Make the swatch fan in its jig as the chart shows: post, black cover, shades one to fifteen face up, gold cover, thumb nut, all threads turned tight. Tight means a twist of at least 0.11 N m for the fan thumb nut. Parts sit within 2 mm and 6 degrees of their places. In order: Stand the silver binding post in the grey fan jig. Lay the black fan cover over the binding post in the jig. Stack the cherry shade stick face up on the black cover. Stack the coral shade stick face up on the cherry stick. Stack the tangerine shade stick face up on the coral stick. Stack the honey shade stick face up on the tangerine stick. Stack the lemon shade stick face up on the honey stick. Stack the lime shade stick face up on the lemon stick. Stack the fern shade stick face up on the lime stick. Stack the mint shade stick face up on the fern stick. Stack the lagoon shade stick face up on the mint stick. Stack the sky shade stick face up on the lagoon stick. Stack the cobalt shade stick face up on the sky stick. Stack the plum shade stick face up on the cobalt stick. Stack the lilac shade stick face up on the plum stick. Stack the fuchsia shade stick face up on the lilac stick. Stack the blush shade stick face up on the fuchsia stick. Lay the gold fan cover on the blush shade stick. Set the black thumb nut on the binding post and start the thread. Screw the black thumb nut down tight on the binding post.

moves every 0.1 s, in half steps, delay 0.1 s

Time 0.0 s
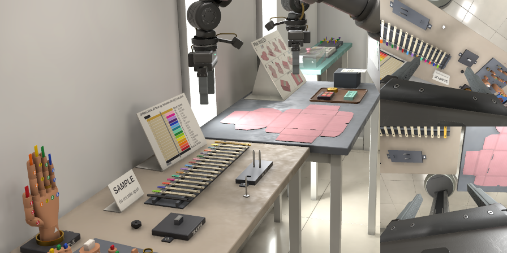C516 R578593726500600500517500599110e595485774 L505592640500600500483500401110e548508597

hold
B500500496
B500500485
B500500469
R501500504 L500498506 B500500453
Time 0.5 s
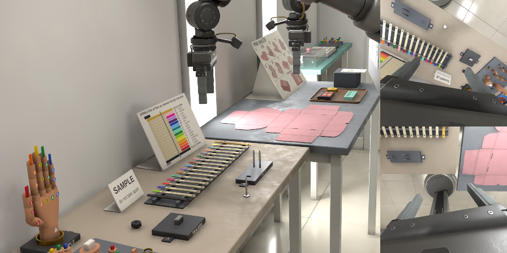C516 R581593729500600500521500598110e599485776 L504592646500600500479500402110e545508602

B500500442
B500500433
R503500503 L503500503 B500500428
B500500426
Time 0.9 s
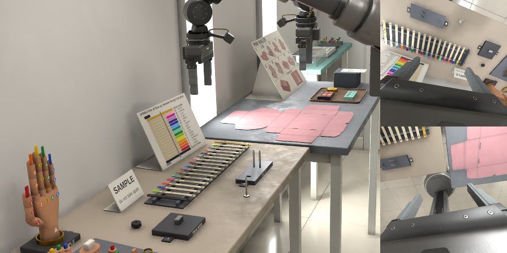C516 R593593744500600500539500592110e620485786 L501592678500600500461500408110e534508626

B500500429
B500500434
B500500442
B500500455
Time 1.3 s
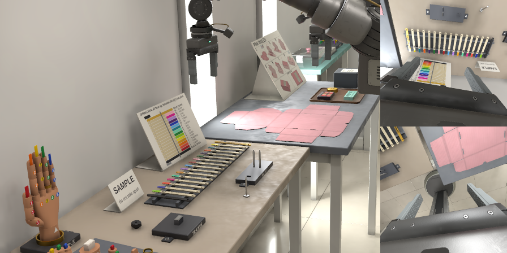C516 R608593756500600500557500583110e643485792 L505592708500600500443500418110e527508651

L499500496 B500500469
B500500484
R496500495 L496500493
hold
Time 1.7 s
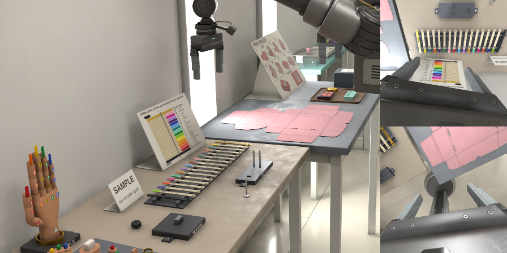C516 R613593759500600500561500579110e650485793 L508592717500600500439500421110e525508659

hold
hold
hold
L505506488500508500460
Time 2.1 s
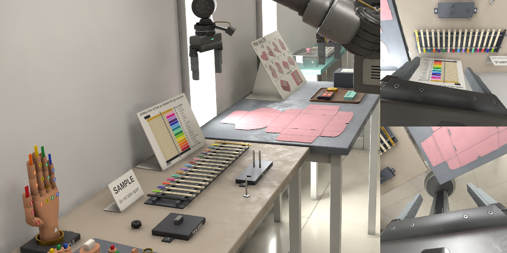C516 R612593758500600500561500579110e649485792 L507592717500600500439500421110e525508659

L509516470500518500460
L515532441500534500460
L521544418500548500460
L527552404500558500460
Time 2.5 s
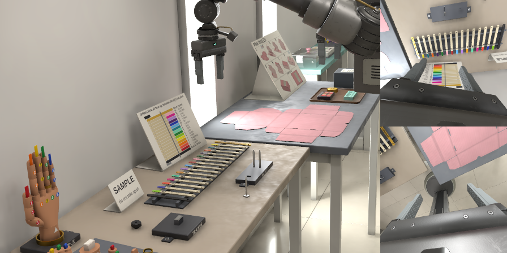C516 R612593758500600500561500579110e649485793 L510597706500600500423500436066e522510648

L530552401500562500464e482514409
L531554398500562500500e486520408
L532554400499562498500e484540407
L531556398499562498500e485550404
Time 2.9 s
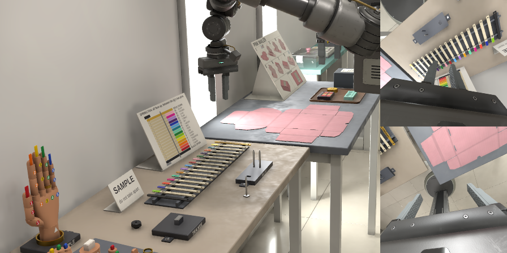C516 R613593758500600500561500579110e649485793 L516608686500600500403500474030e519515629

L527554399500562500500
L529556397500562500500
L529556399498562501500
L530556401498560501500e507562408
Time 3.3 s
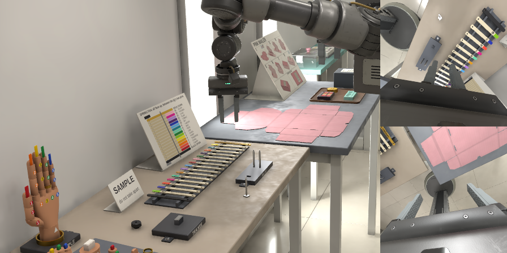C516 R612593758500600500561500579110e649485793 L522620666500600500402500518030e518525611

L530556401498562501500e513566402
L529562403499562498500
L525568413499560498500
L520578435500546500500e518566442
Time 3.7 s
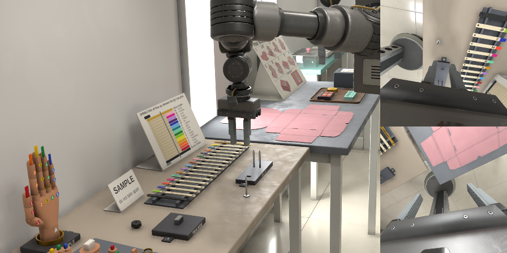C516 R612593758500600500561500579110e650485793 L528632647500600500418500557030e522538592

L512576463500530500500e509564468
L505562482498514501500e501548489
L500540494e499534496
L500518500e499516498
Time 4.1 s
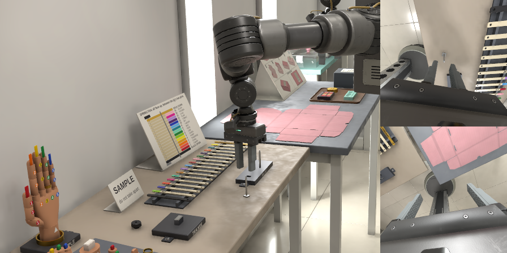C516 R612593758500600500561500579110e649485792 L529645641500600500426500568030e523548588

Le499504503
hold
hold
hold
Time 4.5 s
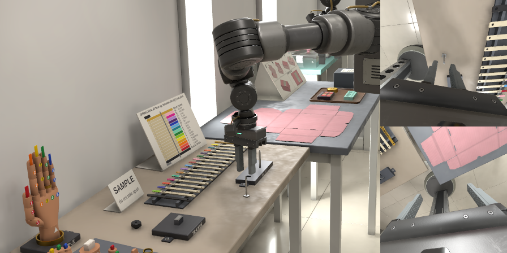C516 R612593758500600500561500579110e649485792 L529646641500600500426500567030e522549588

L501514502
L501528502
L500530500e498524501
L500522500500500500470e499522496
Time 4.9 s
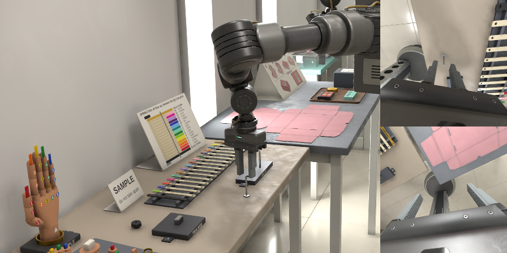C516 R612593758500600500561500579110e649485792 L529650642500600499426500567030e522551589

L500512500
hold
hold
hold
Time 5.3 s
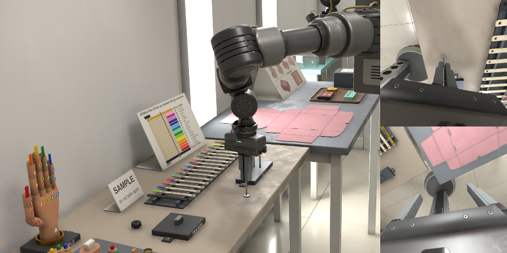C516 R612593758500600500561500579110e649485792 L529651642500600499426500567004e522553589

hold
L500498500500502500500
L500484500500510500500
L501466504500522500500
L502456520500546500500
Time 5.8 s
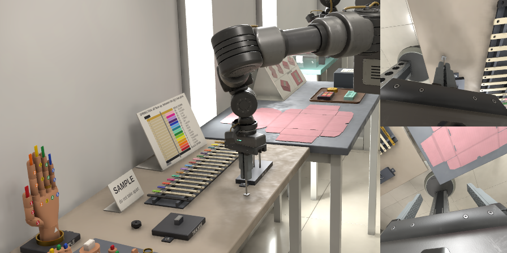C516 R612593758500600500561500579110e649485792 L529648642500600500431500573003e522552589

L506456540500570500500
L509470562500584500500
L511488576500586500500e465484582
L511500582500586500500e465486597
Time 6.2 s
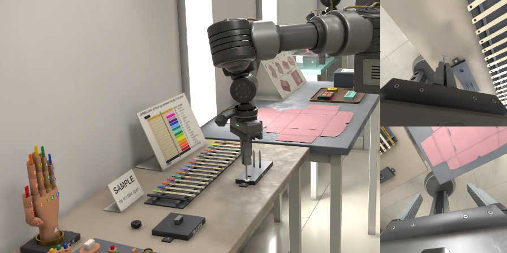C516 R612593758500600500561500579110e649485792 L531642653500600500478500598003e517548600

L511502582500584500500
L511502576502580499500
L511502568502570499500
L507514544500546500500
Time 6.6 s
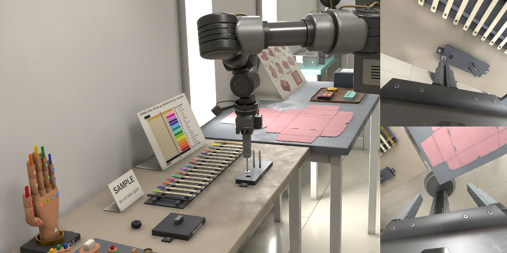C516 R612593758500600500561500579110e649485792 L533643668500600500533500595003e512547617

L503522524500520500500
L500518508
hold
hold
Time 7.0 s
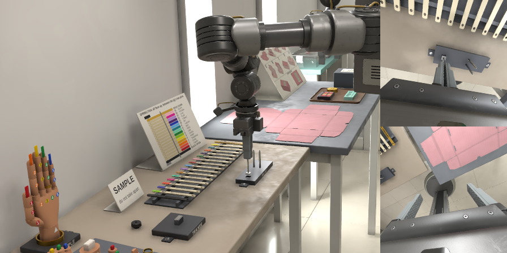C516 R612593758500600500561500579110e649485792 L533646671500600500541500591003e512550622

hold
hold
hold
hold
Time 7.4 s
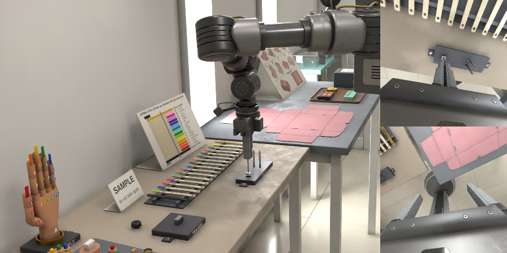C516 R612593758500600500561500579110e649485792 L533646671500600500541500591003e512550622

L500504500
L500510500
L502510499
L502506499
L500506500
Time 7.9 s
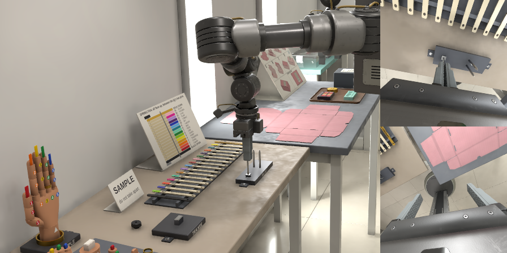C516 R612593758500600500561500579110e649485792 L533647671500600500541500591003e512551622

L500506500
L500506500
L500506500
hold
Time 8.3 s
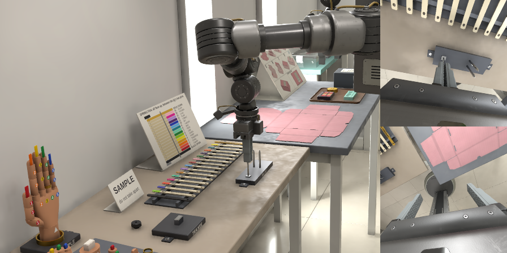C516 R612593758500600500561500579110e649485792 L533649671500600500541500591003e512552622

L500502500
hold
hold
L500500500500500500518
hold
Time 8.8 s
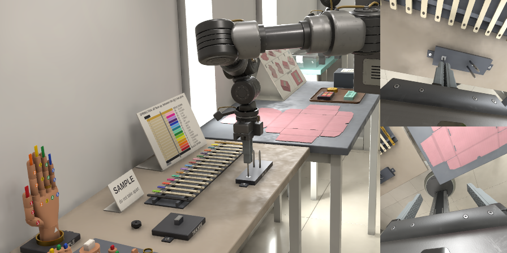C516 R612593758500600500561500579110e649485792 L533649671500600500541500591003e512552622

hold
hold
hold
hold
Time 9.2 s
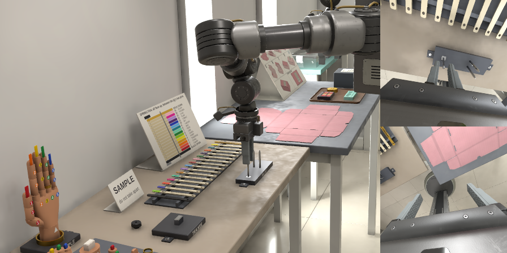C516 R612593758500600500561500579110e649485792 L533649671500600500541500591021e512552622

L502490499
L500474500500502500500
L486470488
L465480467
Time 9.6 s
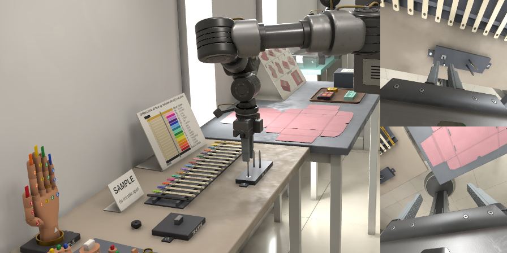C516 R612593758500600500561500579110e649485792 L532645671500600500542500591021e512549620

L439492446e515490426
L424496431e521492418
L416498426e524496417
L416500426e526500421
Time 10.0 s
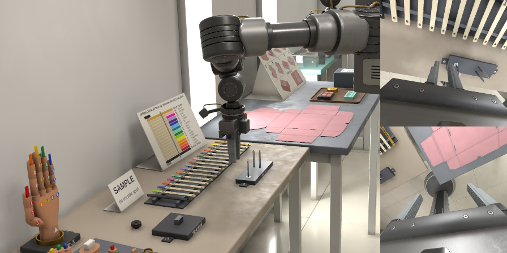C516 R612593758500600500561500579110e649485793 L518644658500600500542500591021e516548604

L417508427e523504434
L415516428e520506450
L417526427
L420536431
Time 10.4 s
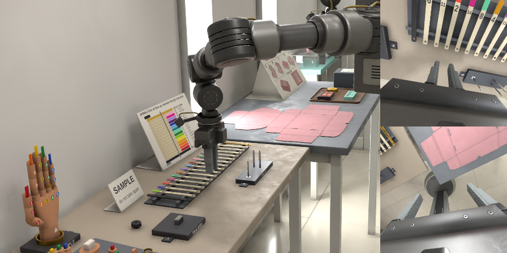C516 R613593758500600500561500579110e649485793 L501647643501600500542500591021e520549593

L423540434
L431540440
L448536455
L473534475
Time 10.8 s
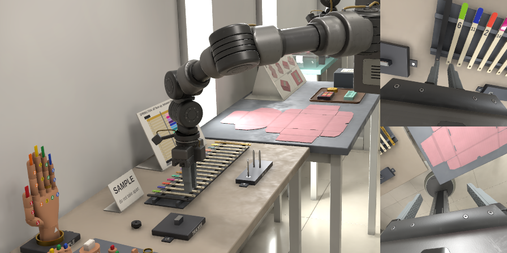C516 R612593758500600500561500579110e649485793 L488655632500600500542500591021e521553592

L491524492
L500512500
L501502502
hold
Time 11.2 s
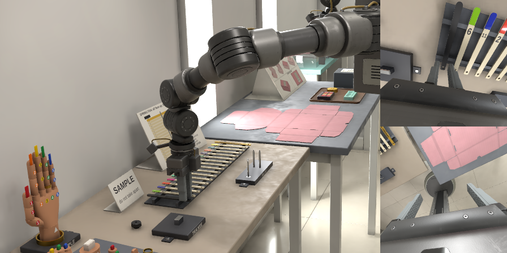C516 R612593758500600500561500579110e649485792 L487658630500600500542500591021e520554593

hold
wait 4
L501504502
L500508500
L500508500
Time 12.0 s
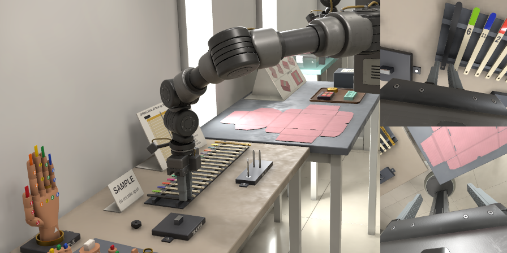C516 R612593758500600500561500579110e649485792 L487659631500600500542500591021e520555593

L500506500500500500479
hold
hold
hold
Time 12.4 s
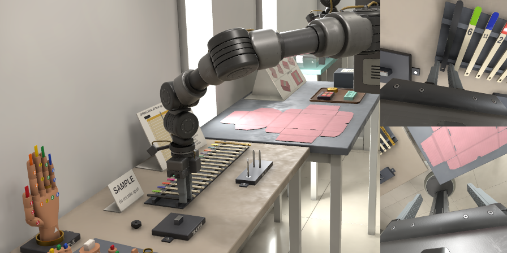C516 R612593758500600500561500579110e649485792 L486660631500600500541500591015e520555593

hold
hold
L502496499
L504480501500502500500
L511462509500508500500
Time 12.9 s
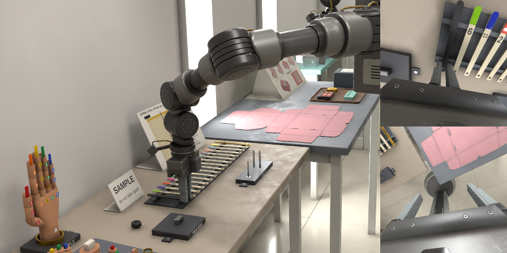C516 R612593758500600500561500579110e649485792 L487659631500600500542500591011e520555592

L536450535500534500500e501470496
L564446558499564498500
L582450575497582499500
L585458578500586500500
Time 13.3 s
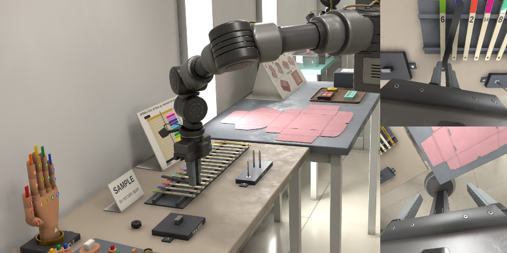C516 R612593758500600500561500579110e649484793 L497648640500600500572500569011e520549593

L588470580500586500500
L590478581501586497500e479478559
L590490581499584498500
L591498583499584498500
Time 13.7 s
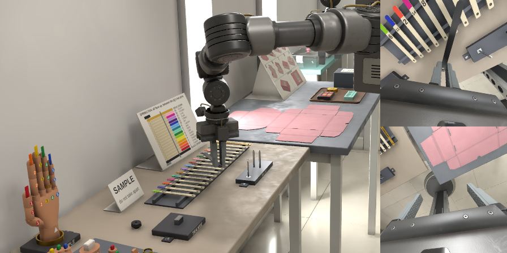C516 R612593758500600500561500579110e649485792 L515644656500600500599500517011e516545604

L590502581499582498500
L584502574501574497500
L561500554501556497500
L540502534502536499500
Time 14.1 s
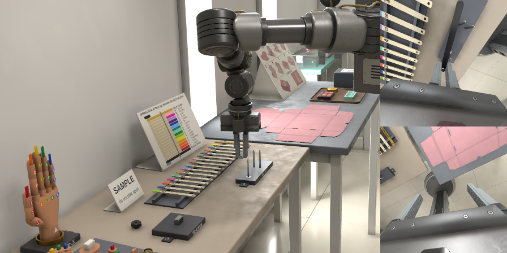C516 R612593758500600500561500579110e649485792 L531644671500600499594500466011e512545622

L518506517502518499500
L506510506
L500508500
hold
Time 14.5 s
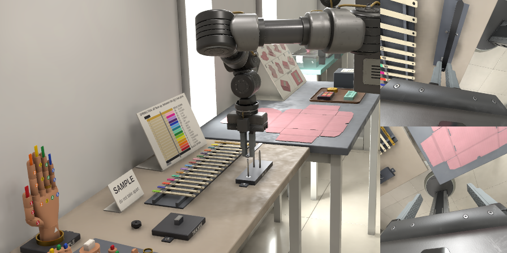C516 R612593758500600500561500579110e649485792 L534645673500600500591500459011e512547625

hold
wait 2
L499502498
L499504496
L499506496
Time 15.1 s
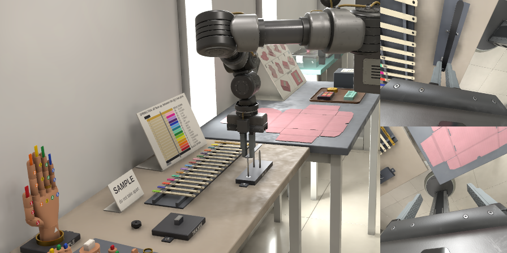C516 R612593758500600500561500579110e649485793 L534646673500600500591500459011e512547624

hold
L500506500
L501508502
hold
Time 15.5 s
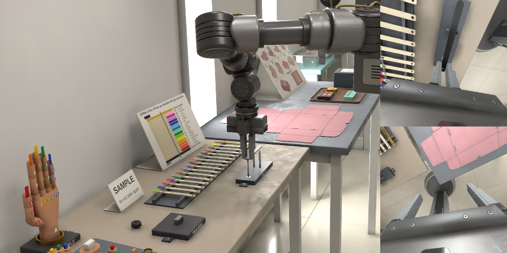C516 R612593758500600500561500579110e649485792 L533647673500600500591500459011e511548624

L500502500
hold
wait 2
L500514500e500504506
L502530499
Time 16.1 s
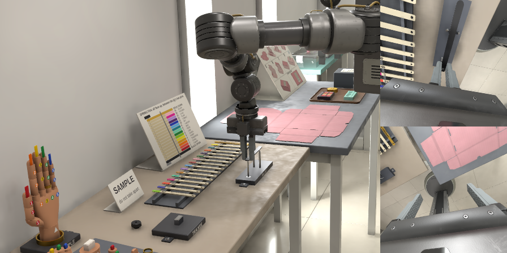C516 R612593758500600500561500579110e649485792 L533648673500600500591500459011e511548625

L503548501
L501556502
L500550500
L499534498500500500510
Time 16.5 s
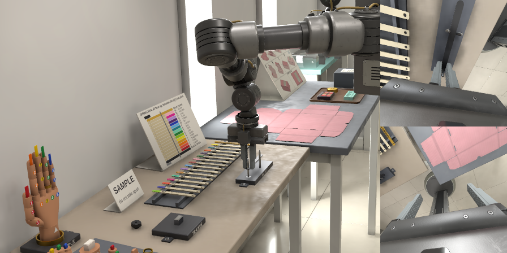C516 R612593758500600500561500579110e650485792 L534657673501600500591499459011e511556627

L500514500
hold
L503500501
hold
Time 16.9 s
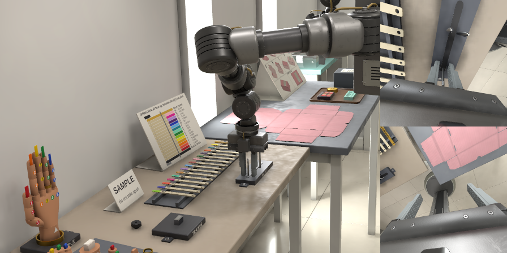C516 R612593758500600500561500579110e650485792 L534660673500600500591500459021e511557627

hold
hold
L500474500500496500500
L500448500500486500500
L500424500501466502500
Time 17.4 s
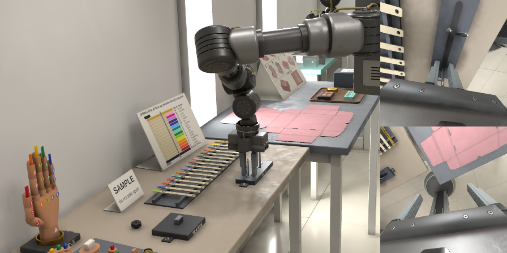C516 R612593758500600500561500579110e650485792 L534657673501600500592499461021e511554626

L499422503500448500500e503440495
L486444517500440500500e502456508
L475476533498438501500
L464498545498432501500
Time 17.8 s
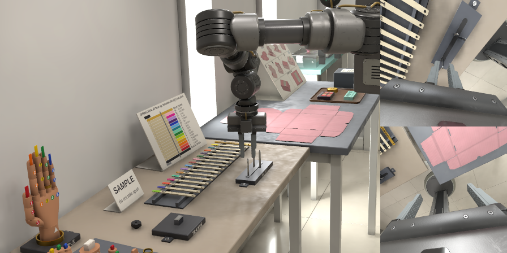C516 R613593758500600500561500579110e650485792 L532645675500600500600500495021e511546627

L456500553500424500500
L456512555500420500500
L458522553500420500500
L462534547500420500500e498524542
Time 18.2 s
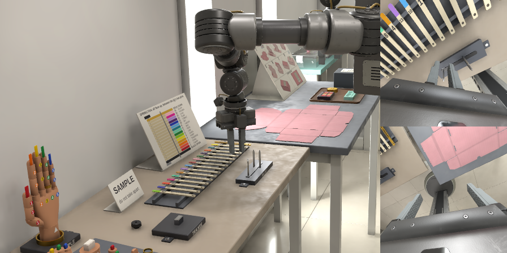C516 R612593758500600500561500579110e650485792 L524646685500600499589500546021e511548635

L464540545501422502500
L470546537501426502500
L477548528501434502500
L488540516501458502500
